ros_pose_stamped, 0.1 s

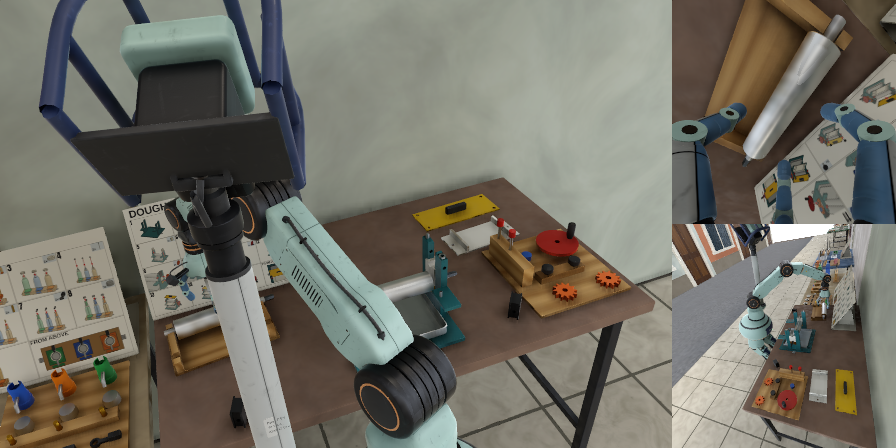R 538 283 99, -1 0 -100, 99 13 -1, 94, tips 0 -55 147, 47 27 147, -47 28 147. Base. Camera -534 196 978, 80 -19 -57, -29 -95 -10
pose: {position: {x: 0.5378, y: 0.2826, z: 0.0993}, orientation: {x: -0.658, y: -0.753, z: 0.005, w: 0.004}}
gripper: {position: 0.0937}
thumb: {thumb_x: 0.0000, thumb_y: -0.0553, thumb_z: 0.1469}
index: {index_x: 0.0471, index_y: 0.0274, index_z: 0.1467}
middle: {middle_x: -0.0473, middle_y: 0.0276, middle_z: 0.1467}
base: {forward: 0.0000, left: 0.0000, turn_left: 0.000}

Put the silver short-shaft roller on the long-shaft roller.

pose: {position: {x: 0.5399, y: 0.2866, z: 0.0963}, orientation: {x: -0.663, y: -0.748, z: 0.002, w: 0.003}}
gripper: {position: 0.0945}
index: {index_x: 0.0474, index_y: 0.0275, index_z: 0.1468}
middle: {middle_x: -0.0476, middle_y: 0.0278, middle_z: 0.1467}
